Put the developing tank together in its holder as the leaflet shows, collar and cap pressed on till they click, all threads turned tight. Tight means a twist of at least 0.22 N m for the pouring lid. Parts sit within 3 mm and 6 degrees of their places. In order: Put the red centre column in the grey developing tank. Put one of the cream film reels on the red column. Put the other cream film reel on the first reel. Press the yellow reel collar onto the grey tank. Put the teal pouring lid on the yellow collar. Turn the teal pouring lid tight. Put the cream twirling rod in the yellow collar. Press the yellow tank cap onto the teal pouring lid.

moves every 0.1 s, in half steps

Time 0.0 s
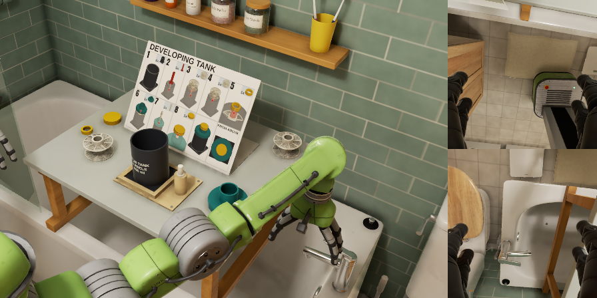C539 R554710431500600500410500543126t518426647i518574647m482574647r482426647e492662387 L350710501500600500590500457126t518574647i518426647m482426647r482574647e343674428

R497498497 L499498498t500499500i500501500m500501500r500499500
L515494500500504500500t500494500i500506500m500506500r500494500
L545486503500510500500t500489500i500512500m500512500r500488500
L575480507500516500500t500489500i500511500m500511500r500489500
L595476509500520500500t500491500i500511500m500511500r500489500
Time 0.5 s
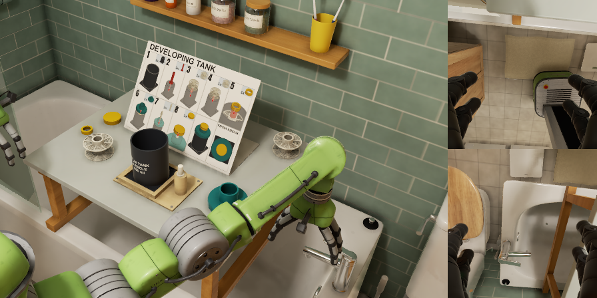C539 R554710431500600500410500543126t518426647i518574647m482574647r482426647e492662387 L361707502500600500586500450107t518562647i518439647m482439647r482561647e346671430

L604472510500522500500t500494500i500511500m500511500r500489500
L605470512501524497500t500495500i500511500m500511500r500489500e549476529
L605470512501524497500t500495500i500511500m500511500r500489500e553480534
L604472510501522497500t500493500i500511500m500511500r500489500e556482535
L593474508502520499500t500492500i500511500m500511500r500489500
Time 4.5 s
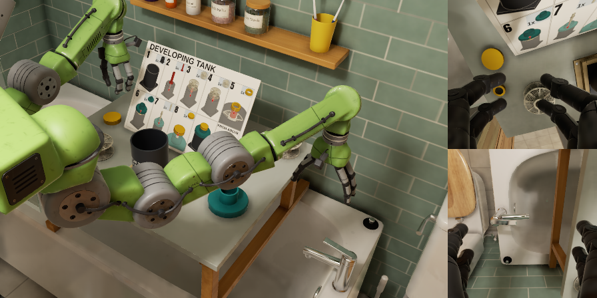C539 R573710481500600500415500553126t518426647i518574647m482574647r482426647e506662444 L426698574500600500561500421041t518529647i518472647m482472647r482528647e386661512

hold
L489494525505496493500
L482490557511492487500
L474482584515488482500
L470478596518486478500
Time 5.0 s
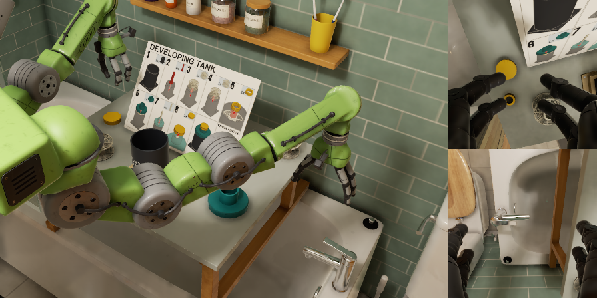C539 R573710480500600500415500553126t518426647i518574647m482574647r482426647e506662444 L423696584507600506565500424041t518529647i518472647m482472647r482528647e384663518

L468474601521484476500
L473476601524482477500
L485480603526482478500
R496498498 L501488603528484477500
L519498602530484476500
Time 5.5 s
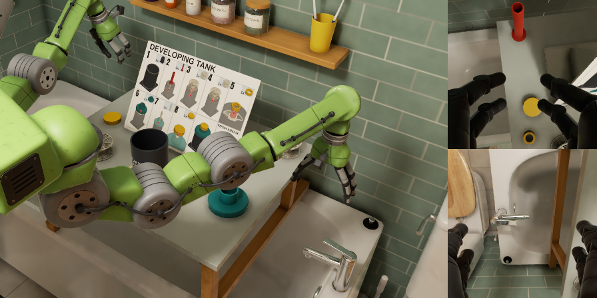C539 R572710480500600500415500553126t518426647i518574647m482574647r482426647e506662444 L420691611524594526575499434041t518529647i518472647m482472647r482528647e379665529

L535506597532486475500
L547512590533490477500
L557514583534492476500
L562516573534490476500
L564518563534490478500
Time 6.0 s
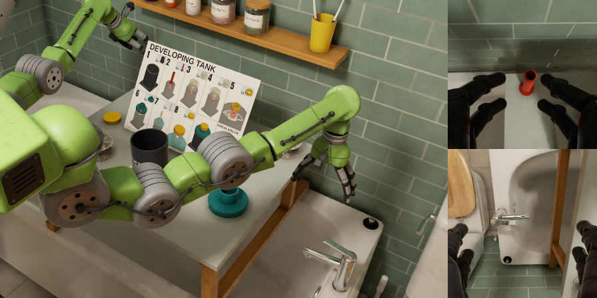C539 R572710481500600500415500553126t518426647i518574647m482574647r482426647e506662444 L435694637539575553581499442041t518529647i518472647m482472647r482528647e382668534

L557516548529490483500
L544512532523490487500
L525504516516494491500
hold
hold
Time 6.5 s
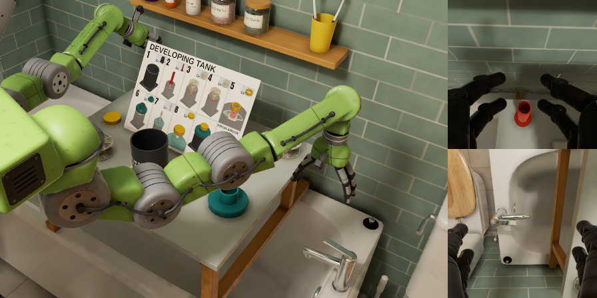C539 R573710480500600500415500553126t518426647i518574647m482574647r482426647e506662444 L443696643541564565584501446041t518529647i518472647m482472647r482528647e385671533

L496498498
L496502498
L502514499499500498500
L503528498
L503536498
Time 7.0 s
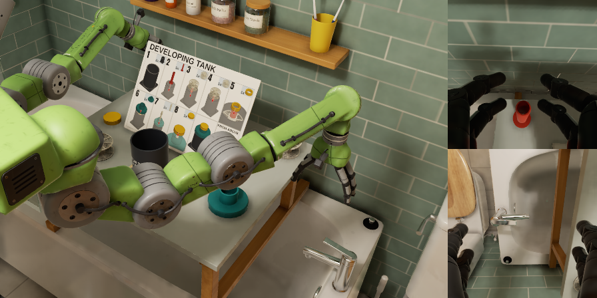C539 R572710480500600500415500553126t518426647i518574647m482574647r482426647e506662444 L444699644541564565584500446041t518529647i518472647m482472647r482528647e386671533

L501536497500498500500
L499534498
L498532497
L498518497
hold
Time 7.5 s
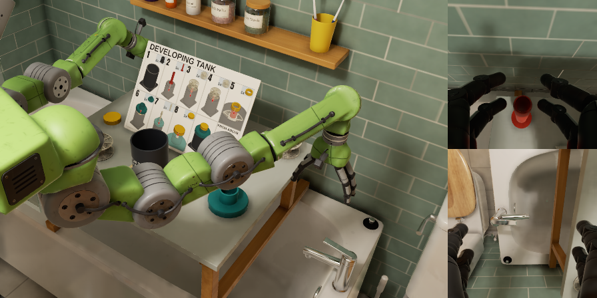C539 R572710481500600500415500553126t518426647i518574647m482574647r482426647e506662444 L444708644541564565585500447041t518529647i518472647m482472647r482528647e386674533

hold
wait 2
L495498496
L494496494
L492496493
hold
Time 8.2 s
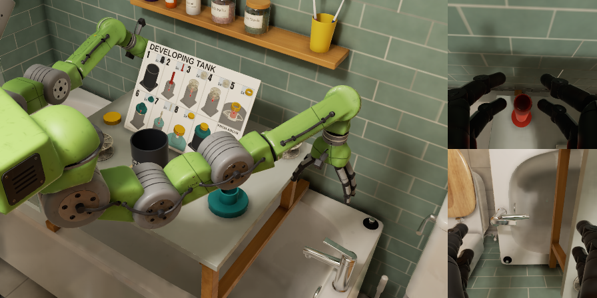C539 R573710480500600500415500553126t518426647i518574647m482574647r482426647e506662444 L444707643541564565585500447041t518529647i518472647m482472647r482528647e386675532

hold
hold
L498498497t500497500i500504500m500504500r500496500
Lt500492500i500507500m500511500r500490501
Lt500493500m500511500r500490500
Lm500512499r500489499
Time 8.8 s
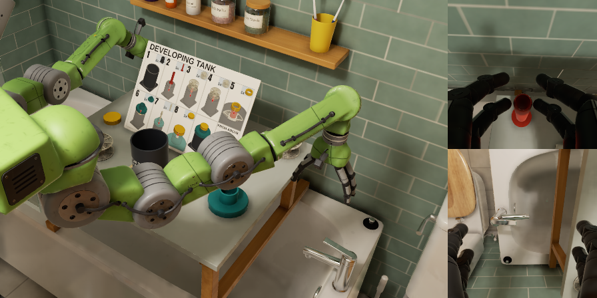C539 R573710480500600500415500553126t518426647i518574647m482574647r482426647e506662444 L444707643541564565585500447031t518523647i518476647m482478647r482523647e386675532

Lm500512498r500488498
Lm500513497r500488498
Lr500487497
hold
hold
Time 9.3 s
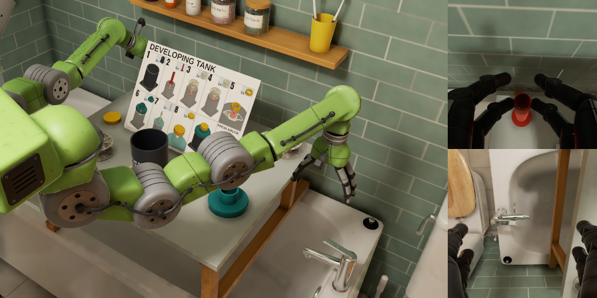C539 R572710480500600500415500553126t518426647i518574647m482574647r482426647e506662444 L444707643541564565585500447026t518521646i518479647m482483648r482519648e386675532

R508498514491492484500t500505500i500495500m500495500r500505500 L493484495
R523500533479482468500t500511500i500489500m500489500r500511500 L485466490500502500500
R540506553469470451500t500511500i500489500m500489500r500511500 L463456475500506500500
R552506567461464437500t500509499i500489499m500489499r500511499 L440458456500510500500
R555508575456460428500t500506500i500489500m500489500r500511500 L425458437499512498500
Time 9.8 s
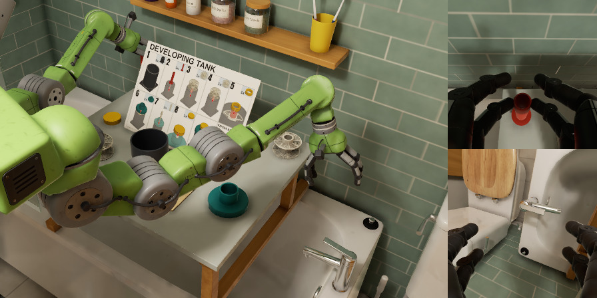C539 R584712492538591481414542529102t518440647i518558647m482558647r482442647e501666454 L436699637544564563582500443026t518521646i518479647m482483648r482518648e381681529

R554506578456456424500t500505500i500489500m500489500r500511500 L423456426499514498500
R549508578456452424500t500506500i500488500m500488500r500512500 L425456418500514500500
R541508580457448425500t500507500i500489500m500489500r500511500 L433454412498512501500
R532506581456444428500t500508500i500489500m500489500r500511500 L448454405498510501500
R525506583457440430500t500509500i500488500m500488500r500512500 L461454400498510501500
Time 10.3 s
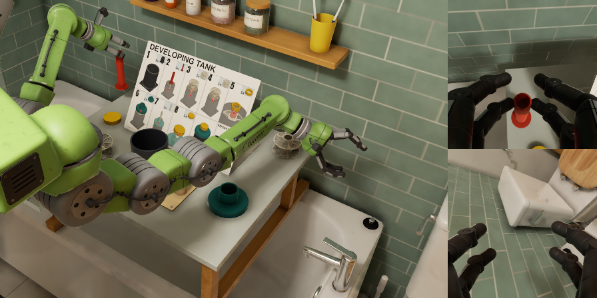C539 R596712510587546481450584478077t518449647i518543647m482543647r482457647e489681464 L420688617549563559577500436026t518521646i518479647m482483648r482518648e371693519

R517508585457434437500t500509500i500495500m500495500r500505500e481542499 L479454395498508501500e488520468
R509508587457428446500t500509500i500495500m500495500r500505500e489550481 L492454394497506499500
R501510590454422457500t500509500e499550470 L509456391497506499500
R497512587451422466500t500503500i500493499m500493499r500507499e513534470 L519460392
R496502581446420478500t500513498i500478495m500478495r500522495e526502473 L530458393497504502500
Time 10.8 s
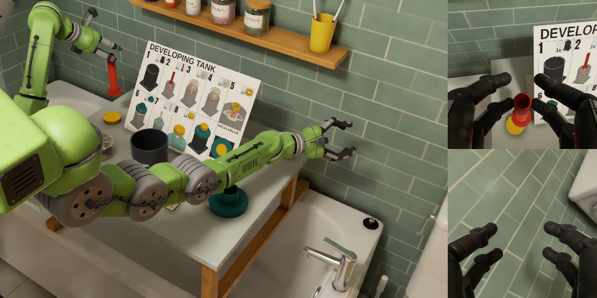C539 R599713537593507537522570432053t518463647i518532646m482532646r482468646e487691460 L420676587552563557573500432026t518521646i518479647m482483648r482518648e370698508

R491500572444424486500t500501500i500499500m500499500r500501500 L533464398497504502500
R488486548457444490500t500501500i500507501m500507501r500493501 L528472424498504501500
R484488525472464495500t500497501 L517484453
R484492516478474499500 L513488470
R483492514481478499500 L510492473
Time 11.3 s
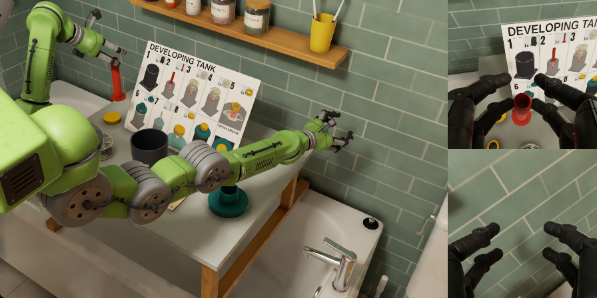C539 R596712548573519566553546428052t518466647i518534646m482534646r482466646e494679458 L426671572553564556572500431026t518521646i518479647m482483648r482518648e374696501

R484488516483478498500e516456504 L512490472
R485490513484480500500e514474501 L511490471500502500500
R485492511482480501500e513480502 L512488468500504500500
R471496514473474502500e507482500 L515486462
R455496521464468502500e502474503 L522482450499504498500e509494492
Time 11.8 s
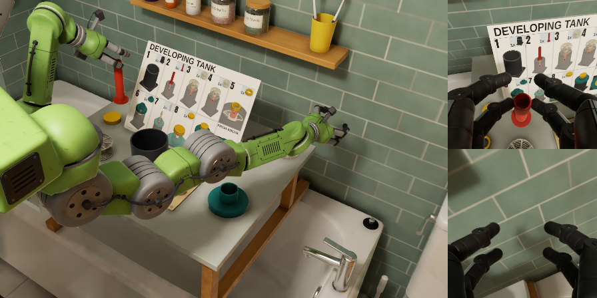C539 R591711553559532574567532433053t518466647i518534646m482534646r482466646e497671458 L430668564554564555571500430026t518521646i518479647m482483648r482518648e376695498

R442500524458466503500 L527482443497504499500
R427504526452464505500e497468518 L534480434498506501500
R399512528439464507500 L543478422500508500500
R383524526433470508500e469476543 L551482408500510500500
R397514518444484507500e465490543 L556486401500512500500
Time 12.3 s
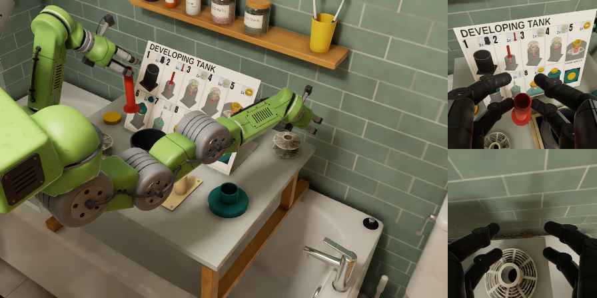C539 R568717560536569563584506446053t518466647i518534646m482534646r482466646e493662464 L442664544557564551566500425026t518521646i518479647m482483648r482518648e381693490

R428514507461494504500e472506532 L556496401500512500500e516496447
R463500503482498501500 L556506401500510500500e508500442
L550518407e503508445
R493500495498500501500 L542522421499504498500e506516458
R496498498 L530518444e505512472
